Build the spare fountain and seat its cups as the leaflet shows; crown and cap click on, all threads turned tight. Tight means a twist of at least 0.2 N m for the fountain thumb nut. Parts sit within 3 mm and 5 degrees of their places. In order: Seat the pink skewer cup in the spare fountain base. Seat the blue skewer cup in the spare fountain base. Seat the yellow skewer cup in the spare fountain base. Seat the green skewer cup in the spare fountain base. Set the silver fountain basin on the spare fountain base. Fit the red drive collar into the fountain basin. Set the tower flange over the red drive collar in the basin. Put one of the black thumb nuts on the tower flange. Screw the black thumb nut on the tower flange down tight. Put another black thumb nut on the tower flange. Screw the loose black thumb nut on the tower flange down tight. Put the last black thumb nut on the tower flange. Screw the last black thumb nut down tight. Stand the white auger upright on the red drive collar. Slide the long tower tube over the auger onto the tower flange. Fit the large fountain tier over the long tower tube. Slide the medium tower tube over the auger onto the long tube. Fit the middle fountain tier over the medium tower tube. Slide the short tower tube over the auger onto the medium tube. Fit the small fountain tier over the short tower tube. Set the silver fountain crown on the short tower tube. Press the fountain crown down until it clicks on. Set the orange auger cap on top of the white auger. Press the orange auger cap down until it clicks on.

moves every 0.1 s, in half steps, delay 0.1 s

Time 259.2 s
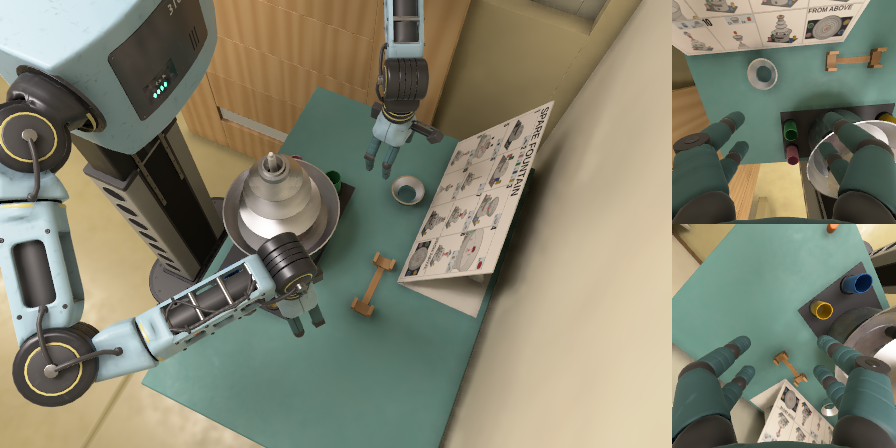C565 R485722312501600500453500588069t519458631i519542631m481542631r481458631e416663278 L531723392499600500450500413082t519549631i519451631m481451631r481549631e520633459

L557632525499490497500
L555634524499492497500
L551636524499494497500
L544634520499494497500
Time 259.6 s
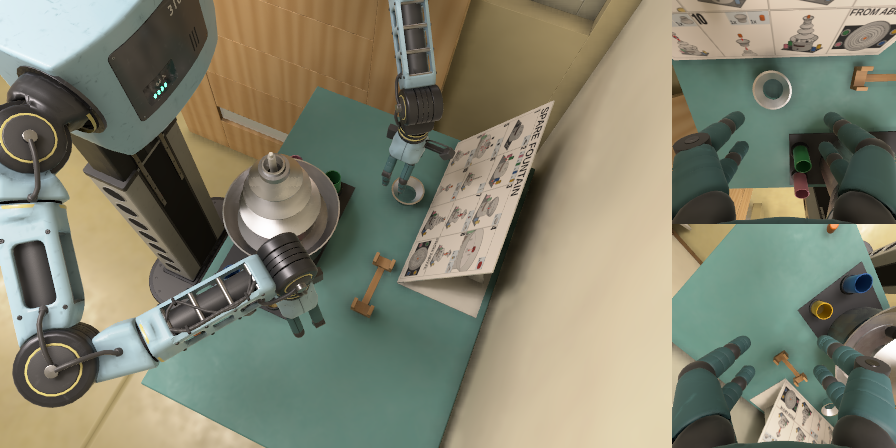C565 R485722312501600500453500588069t519458631i519542631m481542631r481458631e416663278 L541744395499600500455500411082t519549631i519451631m481451631r481549631e521645454

L531612515
L517586510
L506554506
L503532504
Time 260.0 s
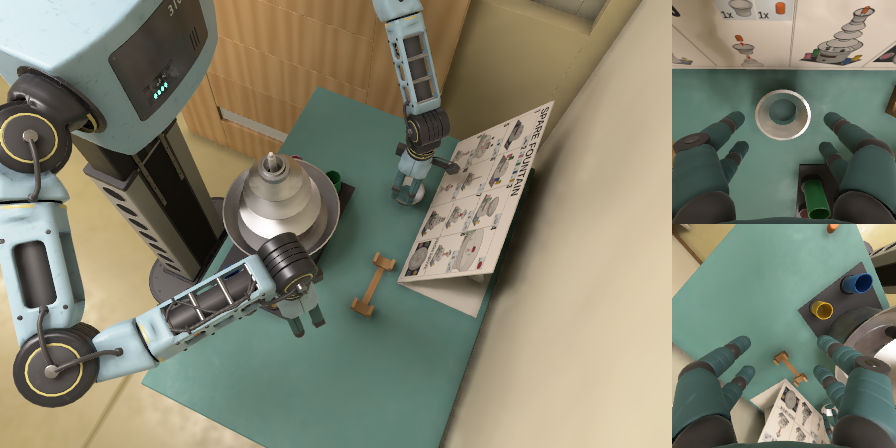C565 R485722312500600500453500588069t519458631i519542631m481542631r481458631e416663278 L547763397499600500457500410082t519549631i519451631m481451631r481549631e518658447

hold
L499506502
hold
hold
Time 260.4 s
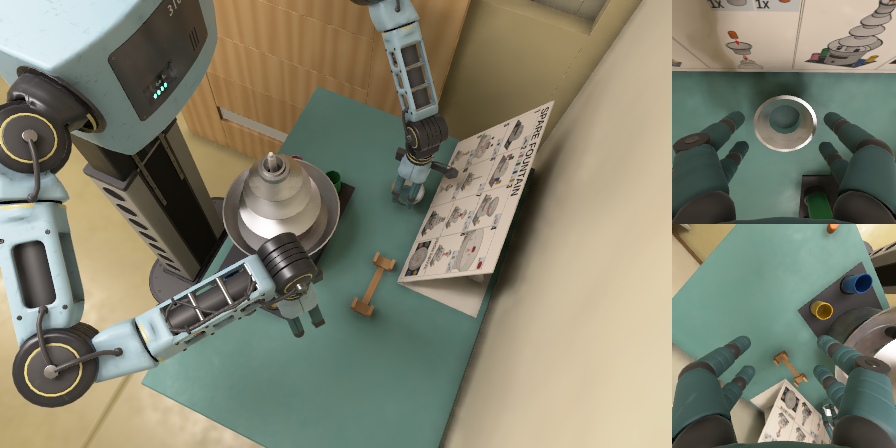C565 R485722312500600500453500588069t519458631i519542631m481542631r481458631e416663278 L548767398500600500457500410082t519549631i519451631m481451631r481549631e517661446

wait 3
L497498501
hold
hold
L496518500
L494536499
L494544499
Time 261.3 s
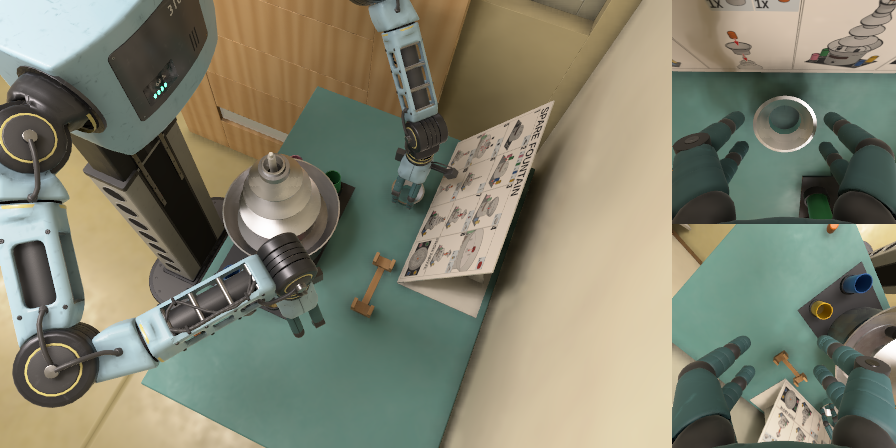C565 R485722312500600500453500588069t519458631i519542631m481542631r481458631e416663278 L548768398500600500457500410082t519549631i519451631m481451631r481549631e517661445

L495538502
hold
L496510503
hold
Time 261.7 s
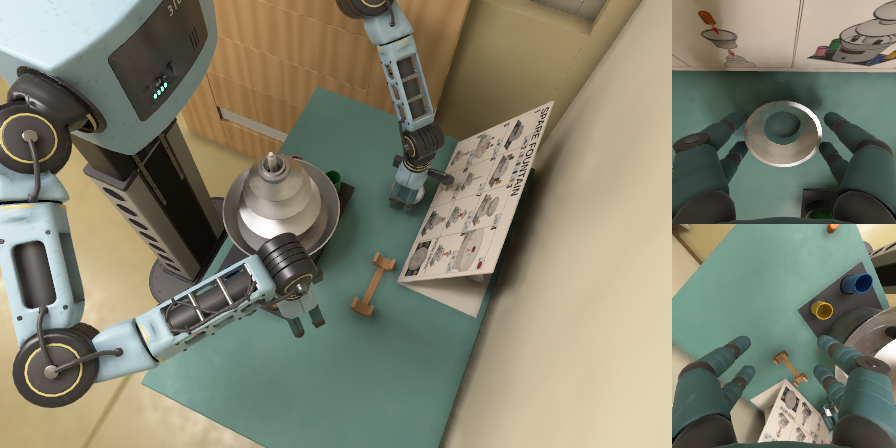C565 R485722311500600500453500588069t519458631i519542631m481542631r481458631e416663278 L547774397500600500457500410082t519549631i519451631m481451631r481549631e514666442

Lt500494500i500505500m500506500r500494500
hold
Lt500494500i500505500m500506500r500494500
Lt500494500i500505500m500506500r500494500
